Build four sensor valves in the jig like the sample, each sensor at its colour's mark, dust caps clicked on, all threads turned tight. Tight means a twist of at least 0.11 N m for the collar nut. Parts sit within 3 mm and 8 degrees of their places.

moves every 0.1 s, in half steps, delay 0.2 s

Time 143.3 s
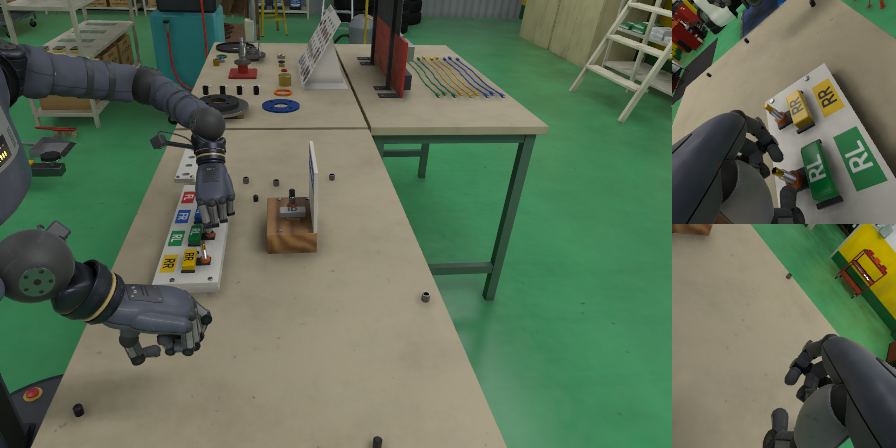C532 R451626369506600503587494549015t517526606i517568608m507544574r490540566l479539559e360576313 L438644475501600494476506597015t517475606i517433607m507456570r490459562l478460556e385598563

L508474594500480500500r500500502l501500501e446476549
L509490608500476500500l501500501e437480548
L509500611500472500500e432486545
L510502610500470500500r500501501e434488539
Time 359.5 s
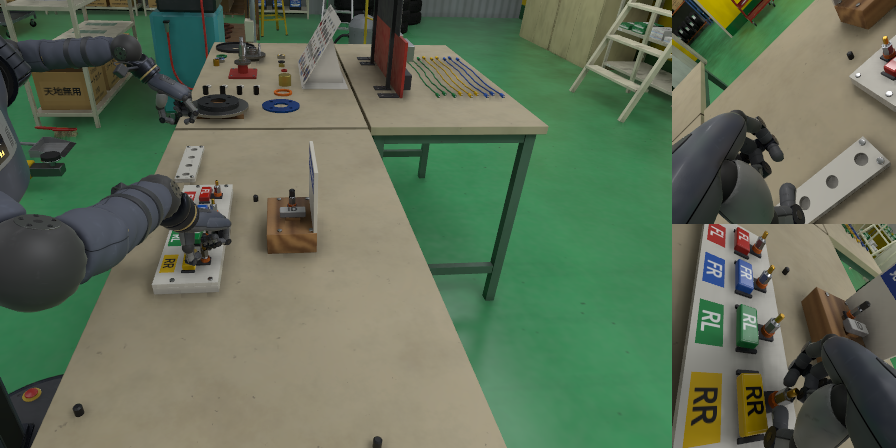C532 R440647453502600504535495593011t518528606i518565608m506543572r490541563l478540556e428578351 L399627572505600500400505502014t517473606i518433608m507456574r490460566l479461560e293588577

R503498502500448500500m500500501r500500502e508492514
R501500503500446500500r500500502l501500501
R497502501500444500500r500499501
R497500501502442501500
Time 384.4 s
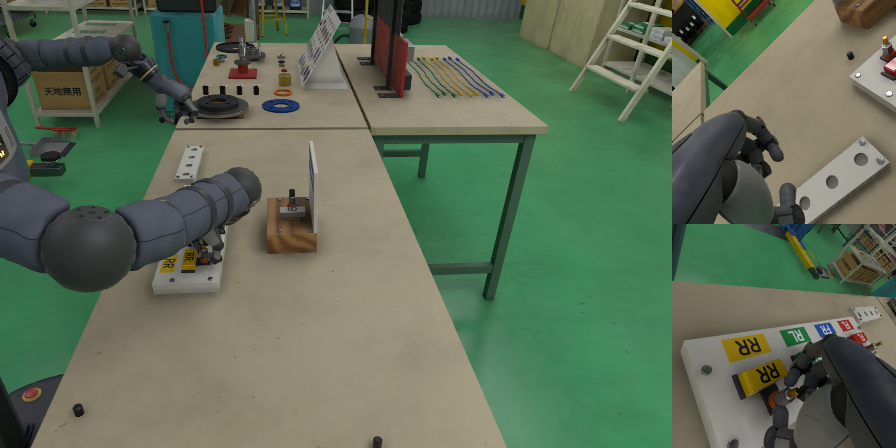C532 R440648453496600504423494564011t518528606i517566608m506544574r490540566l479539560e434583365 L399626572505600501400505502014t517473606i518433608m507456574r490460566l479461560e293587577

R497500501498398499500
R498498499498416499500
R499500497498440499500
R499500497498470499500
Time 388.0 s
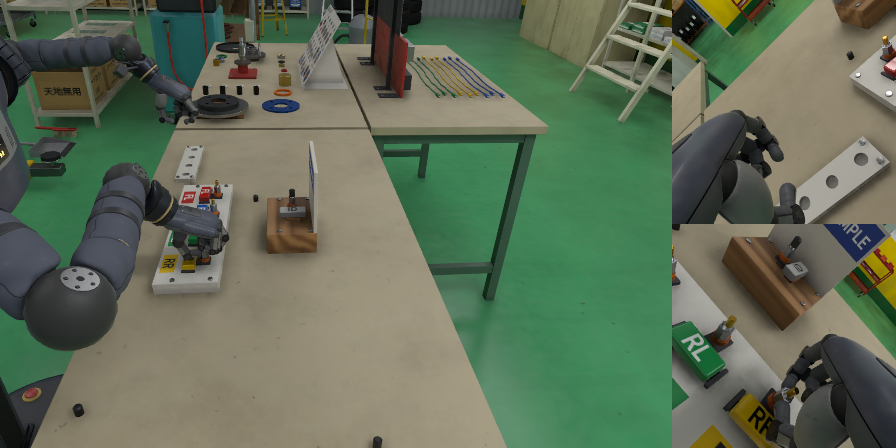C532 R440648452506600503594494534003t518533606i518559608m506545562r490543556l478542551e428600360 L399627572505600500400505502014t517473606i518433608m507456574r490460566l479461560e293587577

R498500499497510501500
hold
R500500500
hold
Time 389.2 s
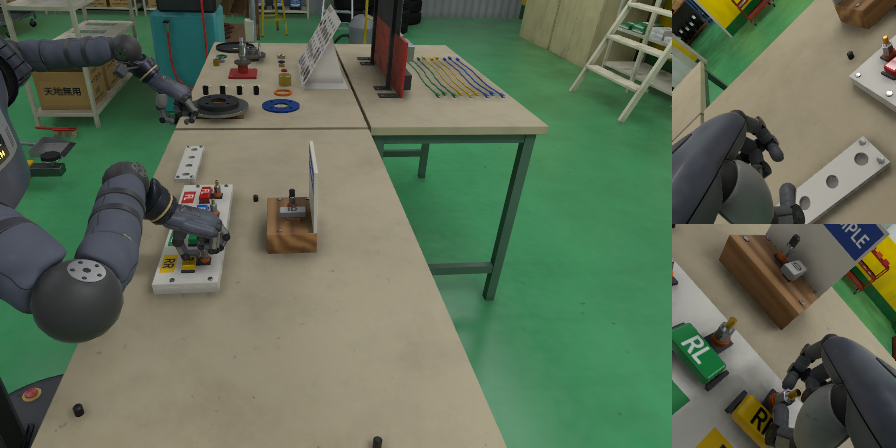C532 R440648453506600502588494547009t518529607i518562608m506545562r490543556l478542551e429599362 L399627572505600500400505502014t517473606i518433608m507456574r490460566l479461560e293587577

R501498503502412501500r500497504l501498506
R501498503502422501500m500500505r500498504
R502498501502432501500m500500503r500499505l500500503e507452500
R503498499502436501500l500500502
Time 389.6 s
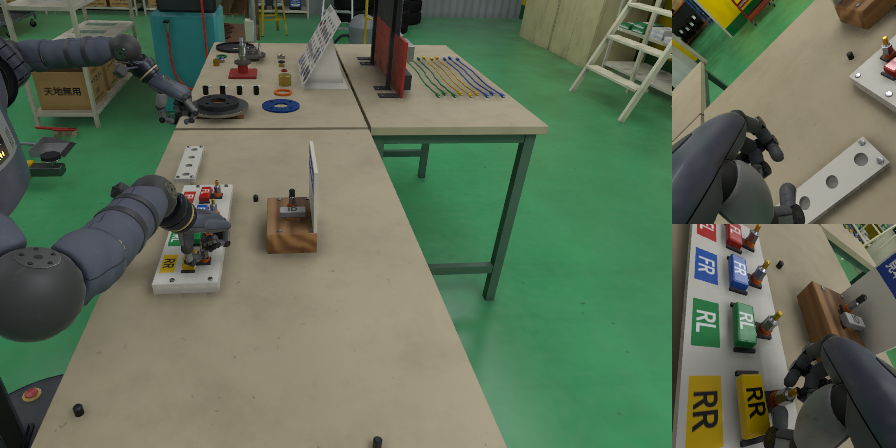C532 R440648453503600504540496592011t518528607i517566608m506543571r490540562l478540556e426587350 L399626572506600500400506502014t517473606i518433608m507456574r490460566l479461560e293588577

R502498501502436501500
R501500503502436501500
R501500503500434500500e516514528
R499500502499426502500
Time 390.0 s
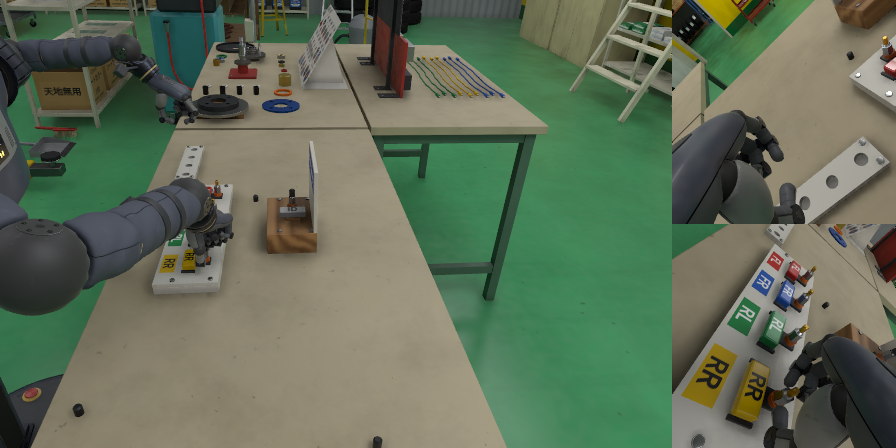C532 R440648453501600505493495600011t518528607i517566608m506543574r490540566l478540559e428579351 L399626572506600500400506502014t517473606i518433608m507456574r490460566l479461560e293587577

R498498503499410502500e527524559
R496500502501398503500
R498500503500392500500e534510594
R497500501500392500500
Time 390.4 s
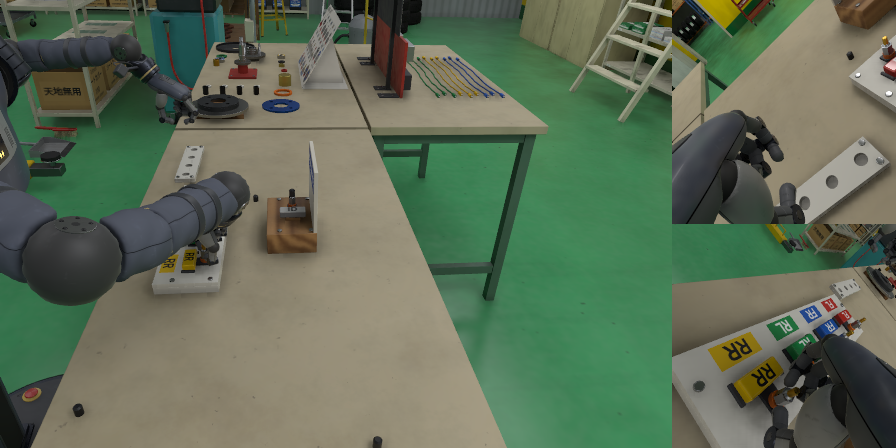C532 R440648453497600504439495579011t518528607i517566608m506543574r490540566l478539559e432584360 L399626572505600501400505502014t517473606i518433608m507456574r490460566l479461560e293588577

R497498501498392499500e525496604
R496500500497398501500
R498500499498416499500
R501502498498442499500e506492555
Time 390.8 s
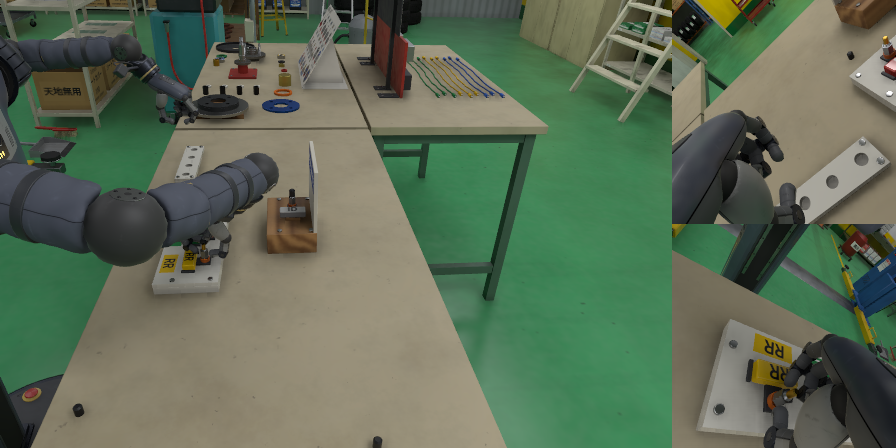C532 R439648453494600502401494512011t518528607i517566608m506543574r490540566l478539559e439586380 L399626572505600501400505502014t517473606i518433608m507456574r490460566l479461560e293588577

R501502498497470498500
R501500498
hold
hold
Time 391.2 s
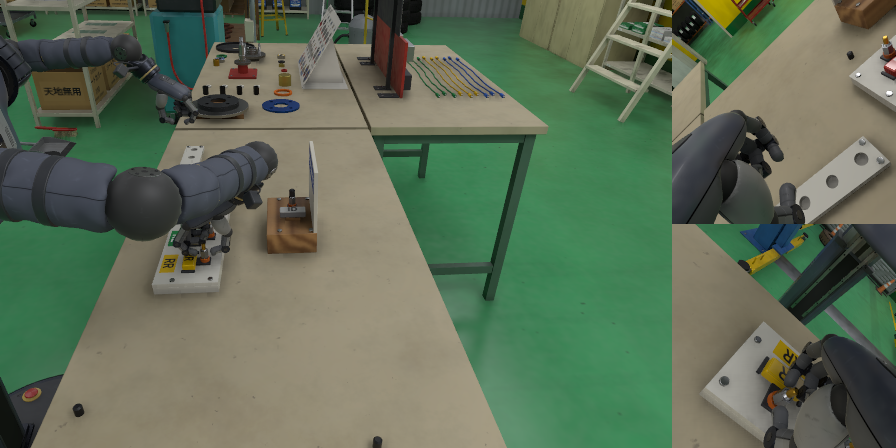C532 R439648453494600498403494476011t518528607i517566608m506543574r490540566l478539559e440584392 L399627572505600500400505502014t517473606i518433608m507456574r490460566l479461560e293587577

R500500500500502500500t500505500i501494500
hold
Ri501494500
R498500499500504500500t500502500i501494500
R500500500500524500500i500497500
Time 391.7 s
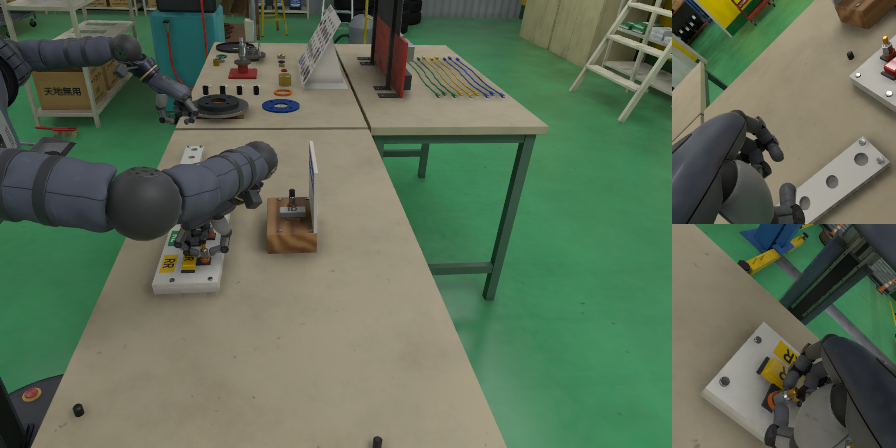C532 R439648453495600498403494477005t518532607i518561608m506543574r490540566l478539559e440584392 L399627572505600500400505502014t517473606i518433608m507456574r490460566l479461560e293587577

R500500500500548500500t500499499i500498498
R501502498501576498500t501503497i501495496m500500498r500500497l501500498e492504429
R504502498501596498500t501507496i501492495m500500497
R504500498503606499500t501508496m500500497r500500497l501501497e478498398
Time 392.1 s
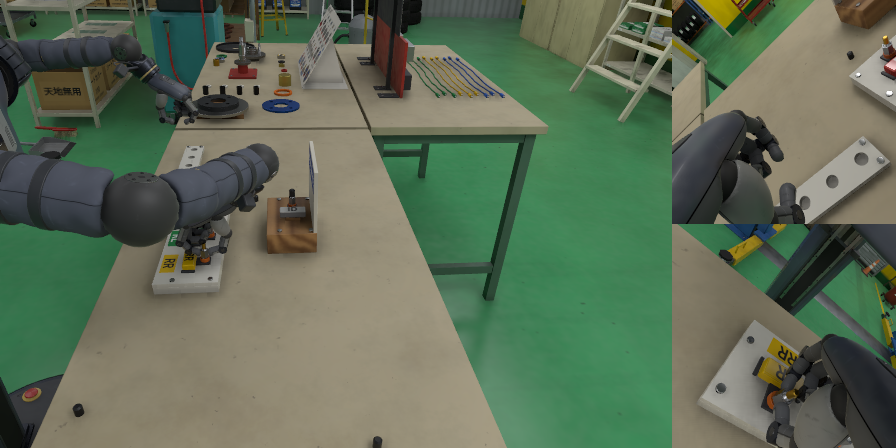C532 R439648453494600499400494495004t517532607i518558609m506543574r490540566l478539559e440585388 L399627572506600500400505502014t517473606i518433608m507456574r490460566l479461560e293587577

R504500498502610501500t501509496i502490496m500500497r500500497
R502500497502610501500t500508496m500500497l501500498
R502500497503606499500i502490495m500500497r500500497l500500498e464478410
R502500497501590498500m500500497l500500498e473464437
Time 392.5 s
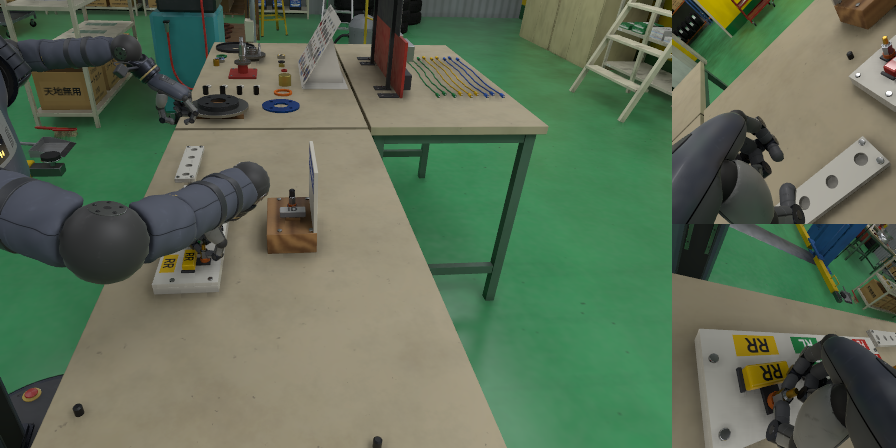C532 R440648454496600503423495564003t518533606i518558608m506543570r490540563l479540556e435585368 L399627572505600500400505502014t517473606i518433608m507456574r490460566l479461560e293588577

R500500496501572498500m500500497r500501497l500500498e484458465
R499502497501564498500
R499500497500560500500m500500497r500501497l500501498e489478479 Le498504499
R498500496502558501500e485514479
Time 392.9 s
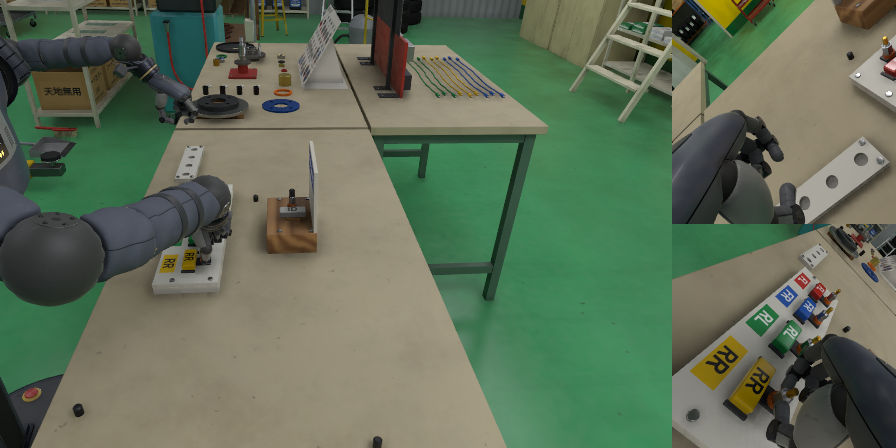C532 R440648453499600505479495598002t518534606i518558608m506543566r490540560l479540554e430578355 L399627572505600500400505502014t517473606i518433608m507456574r490460566l479461560e293588577

R497502498502558501500e484544481
R499502497501560498500m500501499r500501499l500501499e482566484
R499502497498568499500
R499502497498580499500
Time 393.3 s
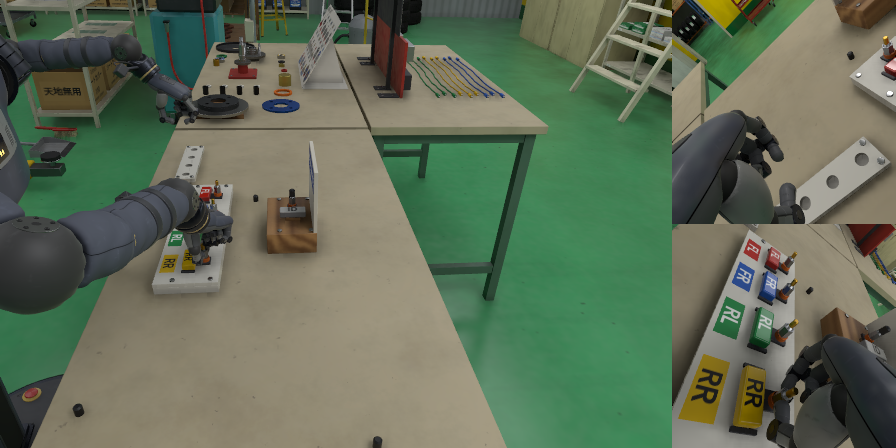C532 R440648453501600505522495597002t518534606i518558608m506543564r490541557l478541552e427580350 L399627572505600500400505502014t517473606i518433608m507456574r490460566l479461560e293588577

R498502499501590498500r500502499
R498500499501598498500
R498500499498598499500
R498500499498584499500e526542584
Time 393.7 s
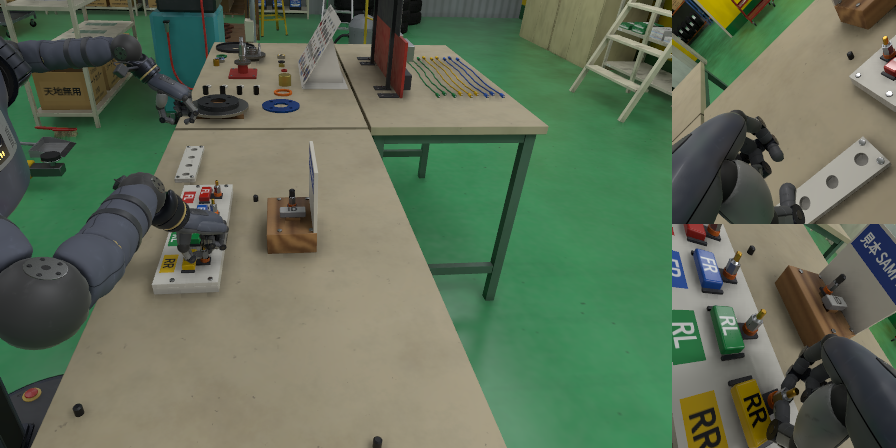C532 R441648452504600504571494570003t518534606i518558608m506544563r490542556l478542551e426592352 L399626572505600500400505502014t517473606i518433608m507456574r490460566l479461560e293588577

R498500499498560499500
R498500499498530499500
hold
R500500500
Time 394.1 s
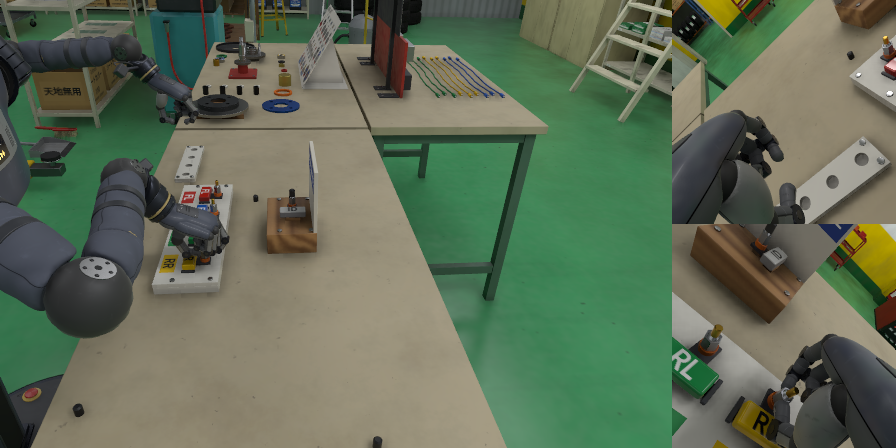C532 R440648452506600502598494519003t518534606i518558608m506544563r490543556l478542551e430602367 L399627572505600500400505502014t517473606i518433608m507456574r490460566l479461560e293588577

hold
Rt500504498i501493497
Rt500501500i500499500
R500500500500492500500t500499500i500501500
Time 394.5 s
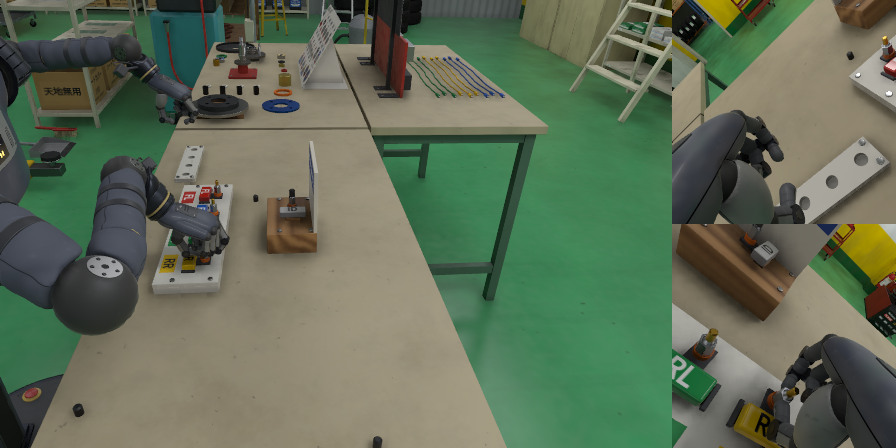C532 R440648452506600501599494515003t518534606i518558608m506544563r490543556l478542551e431602368 L399626572505600500400505502014t517473606i518433608m507456574r490460566l479461560e293588577

R500500500500472500500t500497501i500503500
R500500500498448499500t500496500i500504499
R503500499499426502500t500494500i500507499m500500502r500499501l500499501e481456427
R503500499499410502500t499497499i499505499m500499506r500499502l500500503
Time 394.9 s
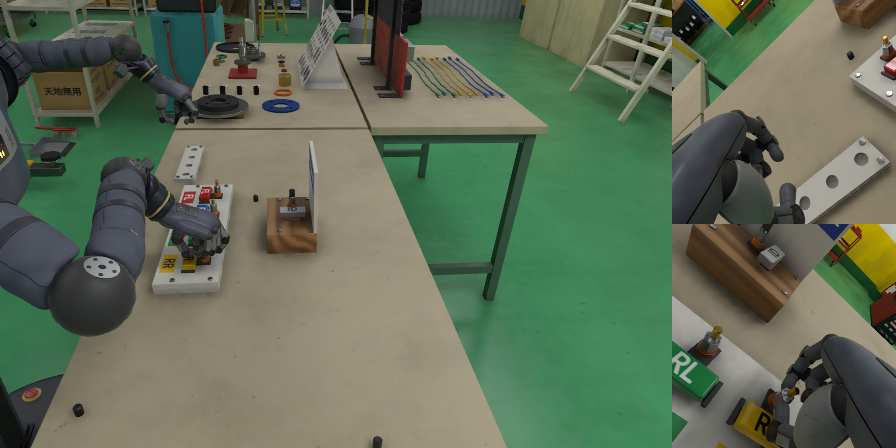C532 R440648452506600502597494524005t518532606i518560609m506544563r490543556l478542551e430601366 L399627572505600500400505502014t517473606i518433608m507456574r490460566l479461560e293588577

R500500500500404500500m500498507r500498506l500499504
R499500502502406501500t500501500m500499507r500499504l501498506e486444454
R502498501502420501500m500500505r500498506e500436481
R503496502502430501500m500501504r500499505l500500502
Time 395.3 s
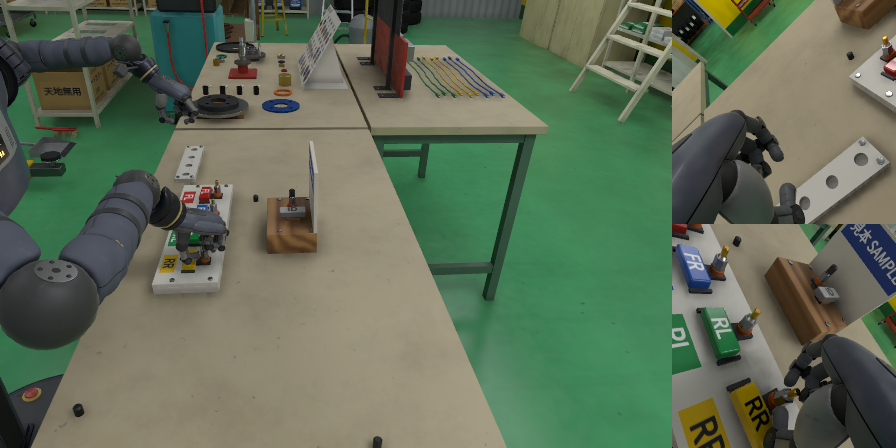C532 R440648452504600503566495575012t517528606i517566608m506543568r490542558l478542554e426592352 L399626572506600500400506502014t517473606i518433608m507456574r490460566l479461560e293588577

R502498501502436501500l500500502
R502500501502438501500
R502500501500438500500e509504515
R501500503500434500500r500500501e508540521
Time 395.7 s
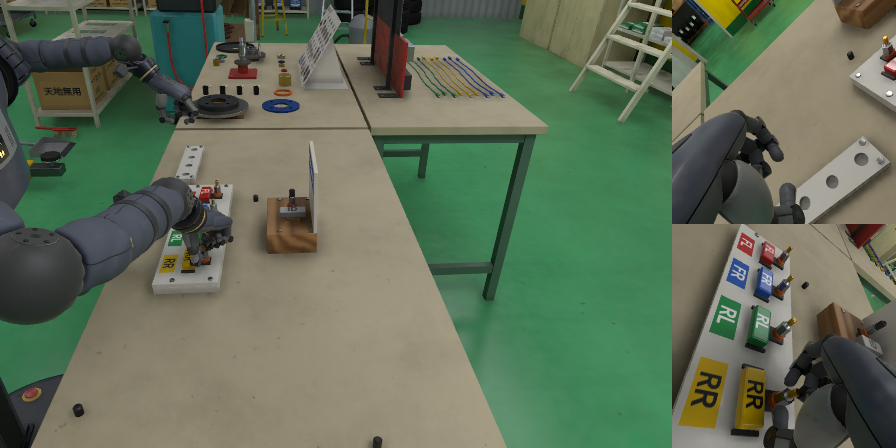C532 R440648453502600505517495598012t518528606i517566608m506543574r490540565l478540558e427580350 L399627572506600500400506502014t517473606i518433608m507456574r490460566l479461560e293588577

R497500501501422503500l501499501
R497500501501414503500i500499500
R498498503502424501500
R498498503500444500500
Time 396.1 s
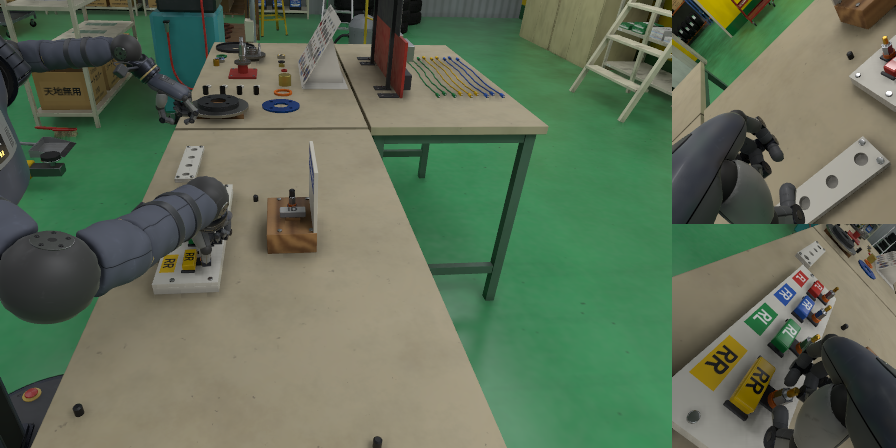C532 R440648453499600505468495595011t518528606i517566608m506543574r490540566l478539559e429585355 L399627572505600500400505502014t517473606i518433608m507456574r490460566l479461560e293588577

R498500499500470500500
R498500499500490500500
R501500498
hold
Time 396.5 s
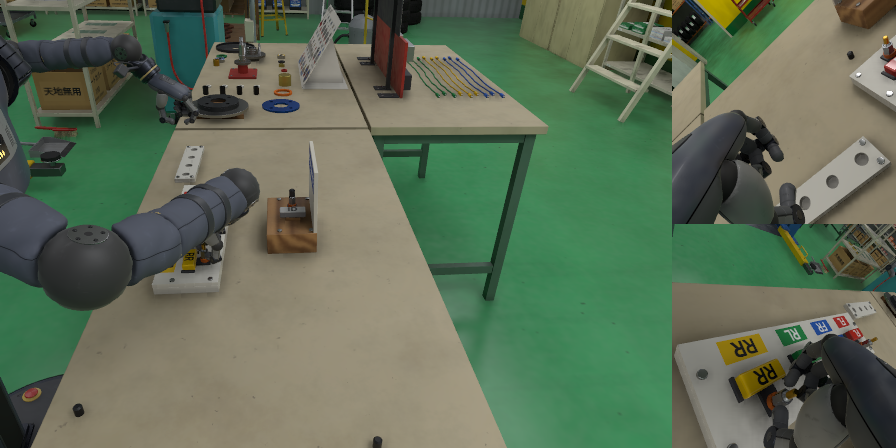C532 R440648453496600505432494573011t518528606i517566608m506543574r490540566l479539560e433589364 L399627572505600500400505502014t517473606i518433608m507456574r490460566l479461560e293588577

Rt500505500i501495500
hold
Ri501495500
Ri500495500
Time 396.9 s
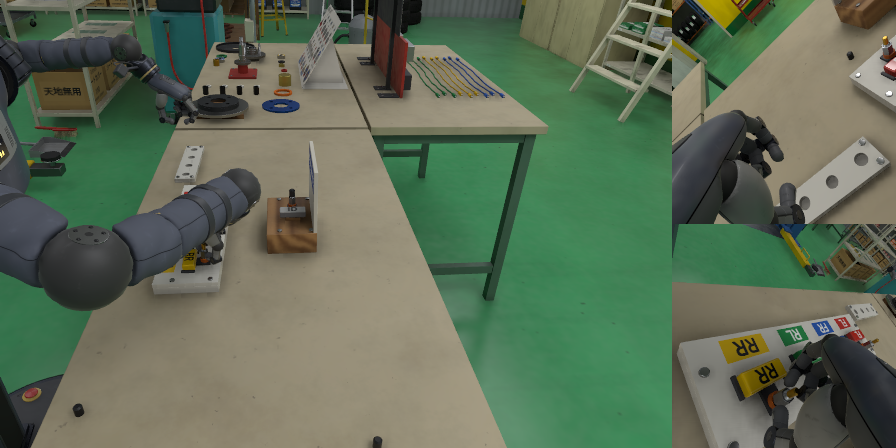C532 R440648453496600505432494573010t518529606i518565608m506543574r490540566l479539560e433589364 L399627572505600500400505502014t517473606i518433608m507456574r490460566l479461560e293588577

R500500500500504500500t500501500i500495500
R500500500498524499500t500498499i500499499
R501502498498546499500t500503497i501497497m500500498r500500498l500501498
R502502497500570500500t501507496i501494496m500500497r500500497l500500497e477482446
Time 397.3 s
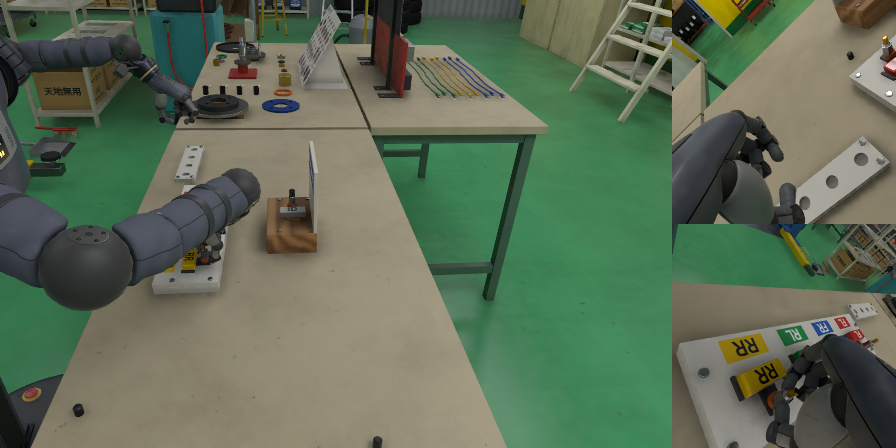C532 R440648453496600505432494573004t518533607i518559608m506543574r490540566l479539560e433589364 L399626572505600500400505502014t517473606i518433608m507456574r490460566l479461560e293588577

R502500497500584500500t501508497m500500497l501500497
R500500496501580498500t501508497i502491496m500500497r500500497l501500497
R499500497501572498500m500500497r500500497
R498500499502568501500i502490496m500500497l500500498
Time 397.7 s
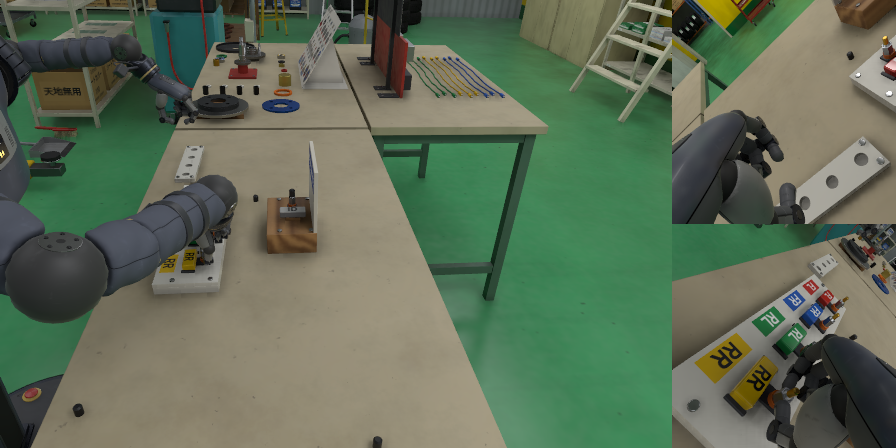C532 R441648453499600504473496596003t518534605i518559607m506544571r490540564l479539557e429585354 L399626572506600500400505502014t517473606i518433608m507456574r490460566l479461560e293588577

R498500499502566501500m500500497r500500497l500500498e488516485
R497502498500566500500
R498502499498570499500m500500497r500500497l500501498
R498502499499582497500
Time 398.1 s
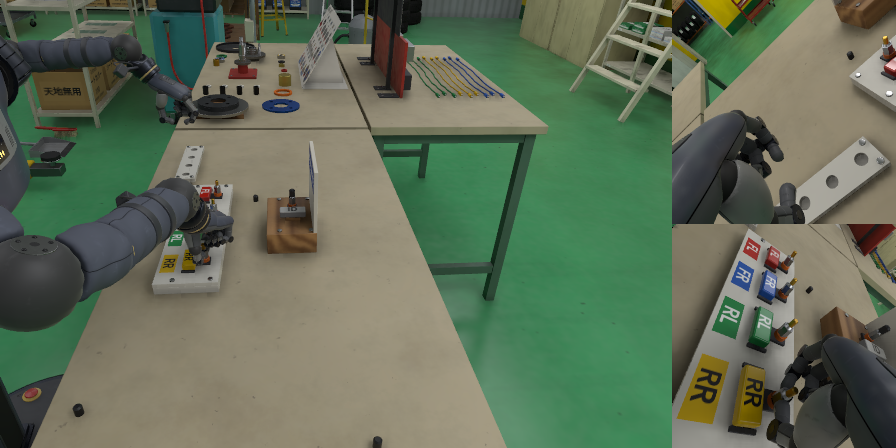C532 R441648453501600505523495597002t518534606i519558608m506544568r491540561l479539555e426584349 L399627572505600500400505502014t517473606i518433608m507456574r490460566l479461560e293588577

R498502499501594498500m500500497r499501498l500501498
R498502499501598498500
R498502499498592499500e527548582
R498500499498576499500m500501499r500501499l500501499
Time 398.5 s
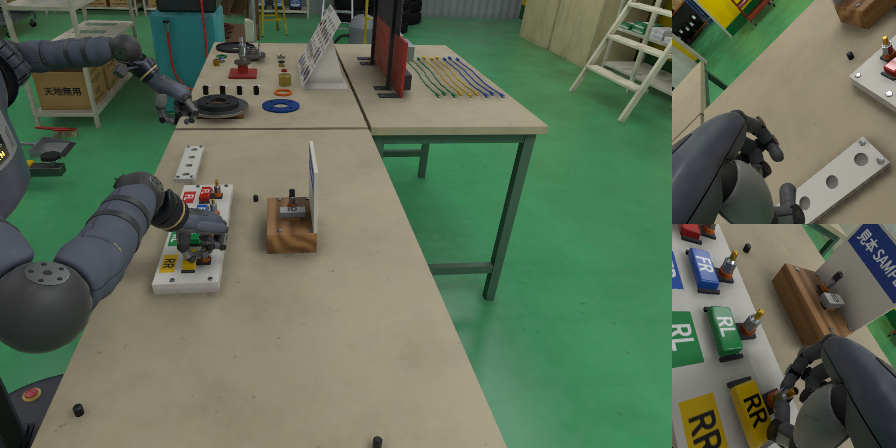C532 R441648452504600504573494568002t518534606i519558608m507544565r490540558l479540552e426594353 L399626572505600500400505502014t517473606i518433608m507456574r490460566l479461560e293588577

R499500502498556499500
R500500500498530499500
Rt501508496i501491494r500502499
R500502500
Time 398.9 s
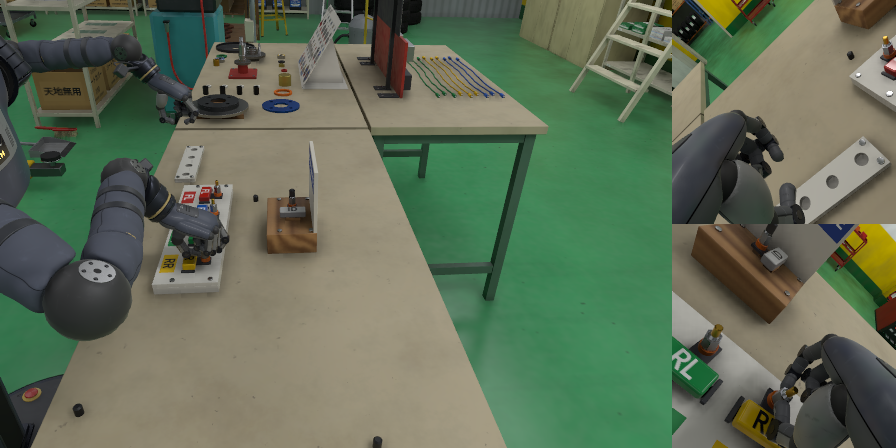C532 R440648452506600502598494519003t518534606i519558608m506544563r490541557l478541551e430603367 L399627572505600500400505502014t517473606i518433608m507456574r490460566l479461560e293588577

hold
hold
Rt501507497i502491495
R500500500499496502500t500503499i500496498
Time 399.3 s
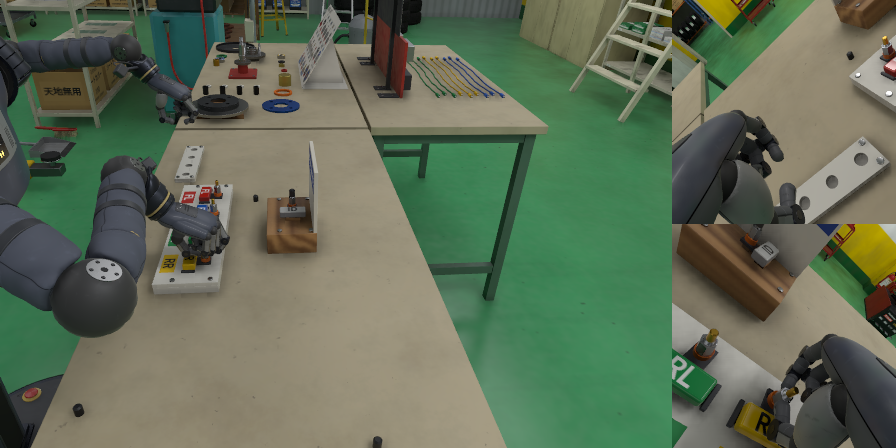C532 R440648452506600501599494515003t518534606i519558608m506545563r490543556l478542551e430603368 L399626572506600500400505502014t517473606i518433608m507456574r490460566l479461560e293588577

R500500500500478500500t500499500i499500500
R502500501500456500500t500498500i499502500
R502500501500430500500t500497500i500503500e483458431
R500500500500412500500t500495501i500504499
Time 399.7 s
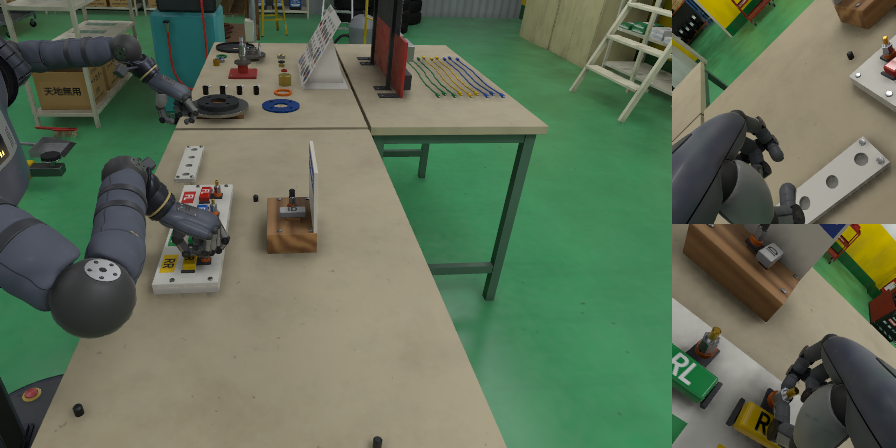C532 R440648452506600501597494522003t518533606i518559608m506545563r490543556l478542551e430603366 L399627572505600500400505502014t517473606i518433608m507456574r490460566l479461560e293588577

R501500498500404500500t500495501i500506500m500499504r500499502l500499502
R500500500499406502500t499497500m500499506r500498506l500498505e485444448
R502498501502416501500t499500500m500500506r500499505l500499504e498434473
R502498501502428501500m500500506r500499503
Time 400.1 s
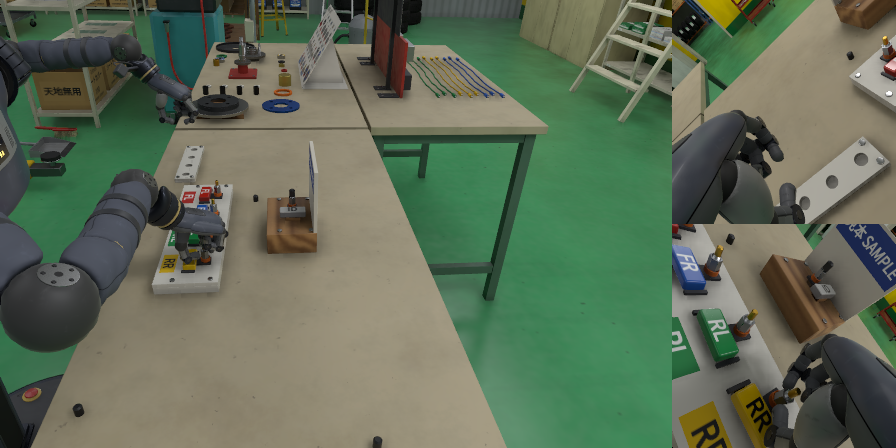C532 R440648452504600503569495573011t518528607i518563608m506544564r490543556l478541551e426593352 L399626572506600500400506502014t517473606i518433608m507456574r490460566l479461560e293588577

R502498501502434501500t500501500m500500505r500500502l500500502
R502500501501436503500m500500504
R503500502502436501500r500500502
R501500503500434500500r500500502l501500502e509528520
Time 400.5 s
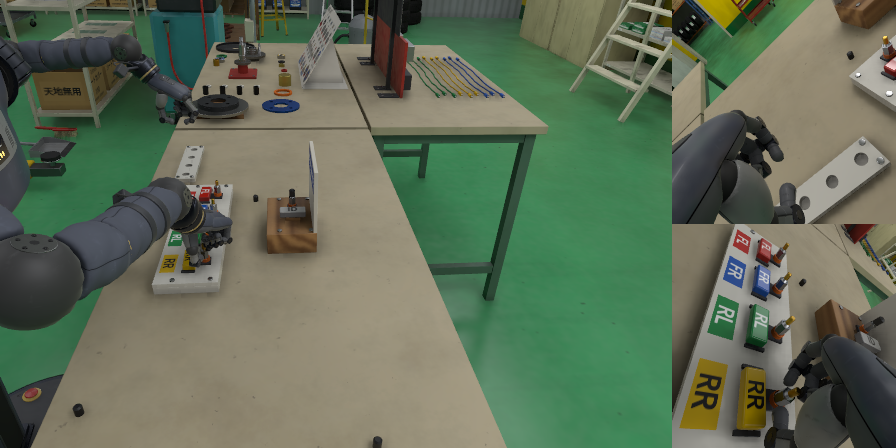C532 R440648453502600504519495598012t517528607i518566608m506544572r490541561l478540556e427582350 L399627572505600500400505502014t517473606i518433608m507456574r490460566l479461560e293588577

R499500502500424500500m500500501e510552530
R497500501501412503500r500500502
R496498502502418501500l500500501
R498498503500434500500
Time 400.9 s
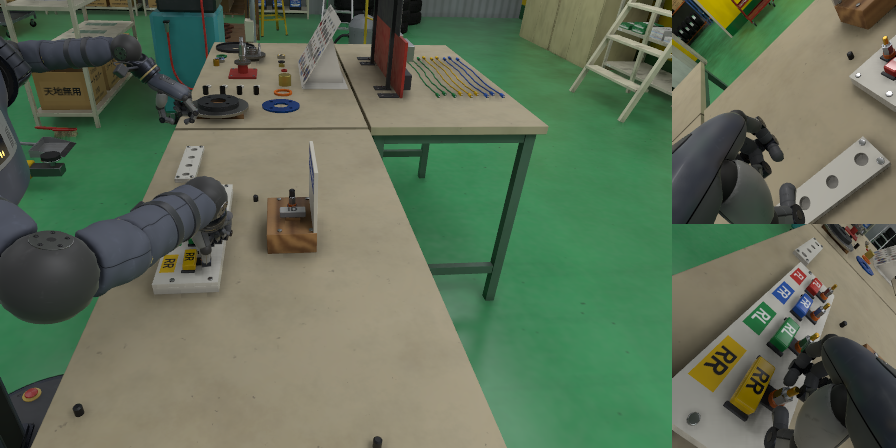C532 R441648453499600505463495593012t517528607i518566608m506544574r490541564l479540558e430588358 L399626572506600500400506502014t517473606i518433608m507456574r490460566l479461560e293588577

R499500502500460500500r500499501l500499501
hold
hold
hold
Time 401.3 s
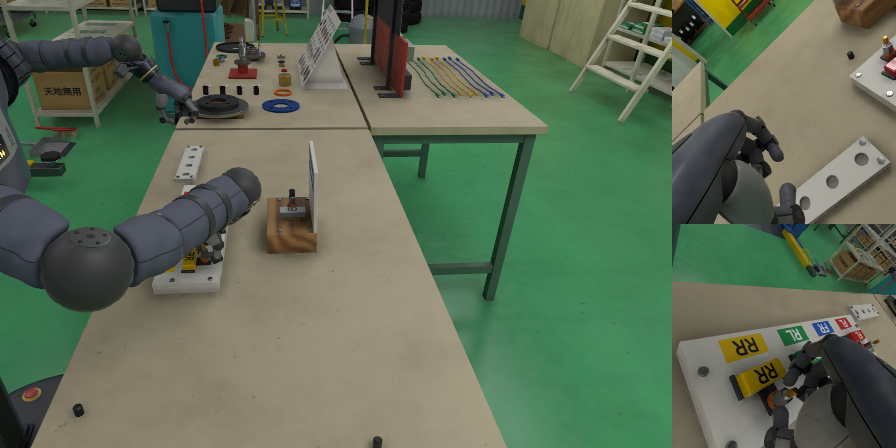C532 R440648454496600504430494571012t517528607i518566608m506544574r490541565l478540559e433590365 L399627572505600500400505502014t517473606i518433608m507456574r490460566l479461560e293588577

Rt501502500i500497500
Rt500505500i500494500
hold
R501500498498502499500i500494500
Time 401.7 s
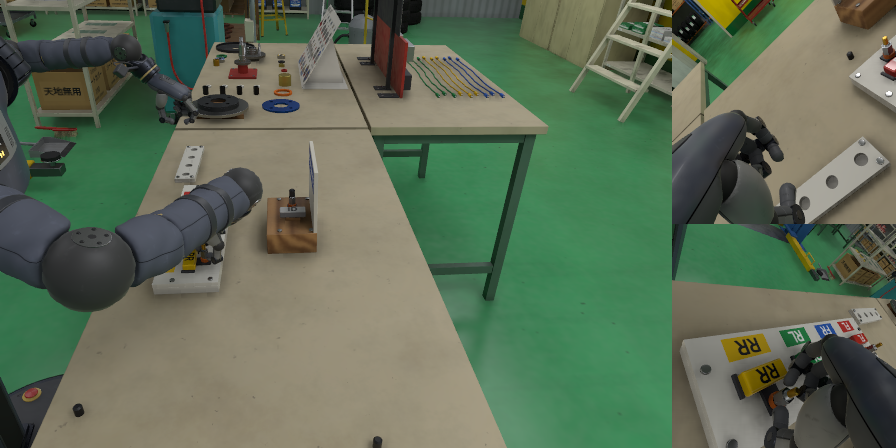C532 R440648453496600504429494570011t517529607i518566608m506544574r490540566l479539559e433590365 L399626572505600500400505502014t517473606i518433608m507456574r490460566l479461560e293588577

R501500498498520499500i501494500
R500500500500542500500i500499500e487488464
R499500497500566500500t501500498i501497497m500500499
R500500496500582500500t501505497i501494496m500500497r500500497l501500498
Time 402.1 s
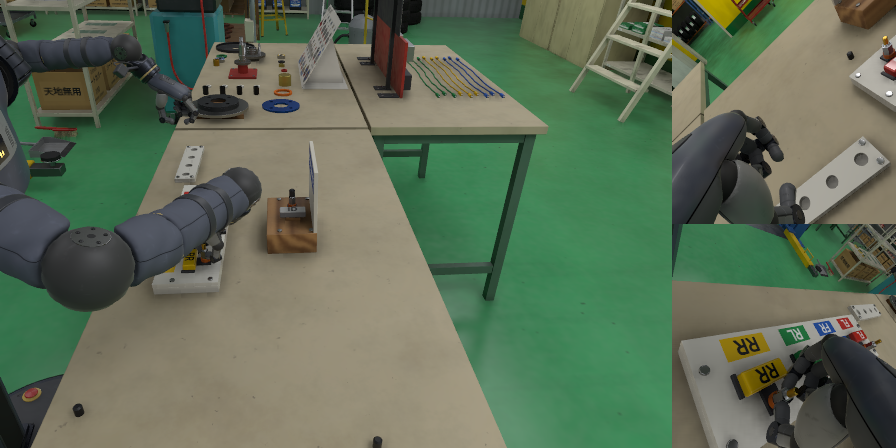C532 R440648453497600504433495574004t517533607i518559609m507544574r490540566l479539559e433590364 L399627572505600500400505502014t517473606i518433608m507456574r490460566l479461560e293588577

R502500497501580498500t502508496i502491495
R501500498501574498500i501492496m500500497r500500497l501501497
R499500497501570498500t501508496i502490495m500500497r500500497l501500497e481500470
R497500498503570499500m500500497e477534476
